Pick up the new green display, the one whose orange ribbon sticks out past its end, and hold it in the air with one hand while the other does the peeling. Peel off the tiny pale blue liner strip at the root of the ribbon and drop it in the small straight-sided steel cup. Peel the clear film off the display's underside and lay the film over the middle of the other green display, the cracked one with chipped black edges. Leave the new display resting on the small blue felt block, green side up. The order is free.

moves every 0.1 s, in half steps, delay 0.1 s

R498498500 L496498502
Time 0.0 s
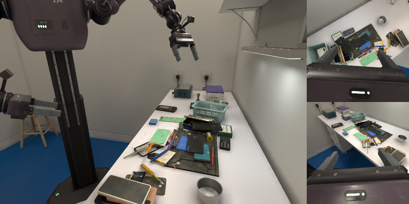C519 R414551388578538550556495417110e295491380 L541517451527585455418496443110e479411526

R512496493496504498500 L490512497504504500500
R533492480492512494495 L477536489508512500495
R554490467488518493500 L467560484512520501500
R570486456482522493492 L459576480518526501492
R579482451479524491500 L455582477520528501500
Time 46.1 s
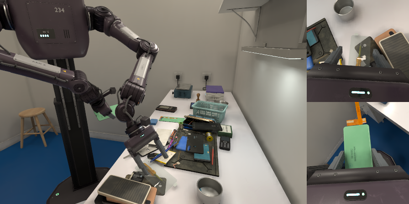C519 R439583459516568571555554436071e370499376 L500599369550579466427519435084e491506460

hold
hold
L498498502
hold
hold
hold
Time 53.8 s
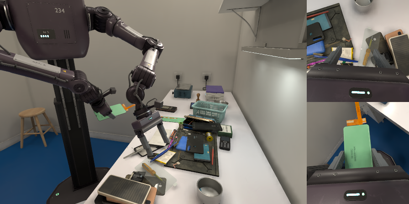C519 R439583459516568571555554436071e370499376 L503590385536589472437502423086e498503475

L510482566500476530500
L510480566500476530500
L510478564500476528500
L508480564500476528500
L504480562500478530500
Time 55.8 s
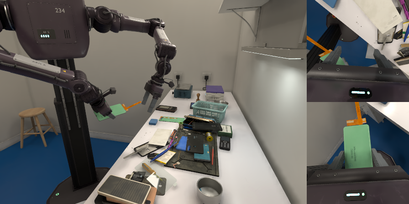C519 R439583459516568571555554436071e370499375 L487574448458590494536511407089e503474516

L449488547517476523500
L449488547517476523500
L446488545517476521500
L446488545517476521500
L446492541517478521500
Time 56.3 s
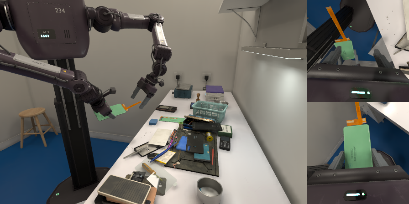C519 R439583459516568571555554436071e370499375 L473571461441580497552535422089e502466520

L435506524513482517500
L424520504509488512500
L431524490504494506500
L447524485
L469514490
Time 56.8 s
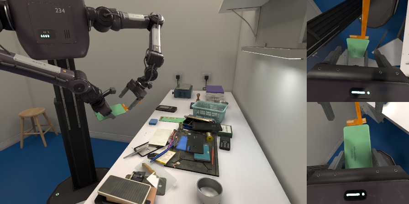C519 R439583459516568571555554436071e370499375 L455574466431572496556551435089e502468520

hold
hold
hold
hold
L486512501502500500496
L474524499502500500494
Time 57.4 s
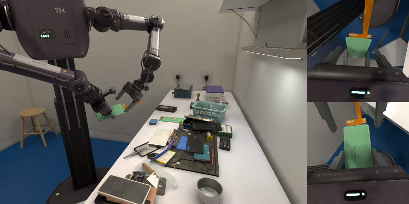C519 R439583459516568571555554436071e370499375 L452576464431572496556551435089e502471519

L470526500
L476522499
L486512501500500498500
hold
hold
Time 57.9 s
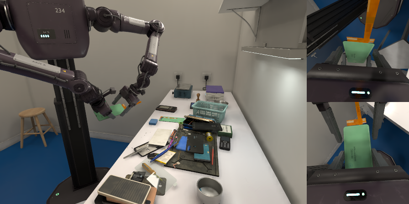C519 R439583459516568571555554436071e370499375 L446582464431572497556551435083e501477518

L496498500500500500472
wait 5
R498500502500500500518
hold
hold
hold
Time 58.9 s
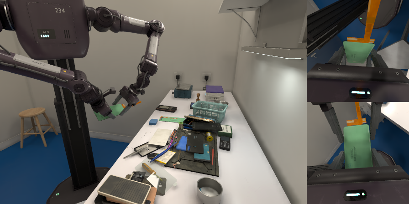C519 R439583459516568571555554436071e370499375 L446582464431572497556551435072e501477518

hold
hold
hold
hold
R493488488
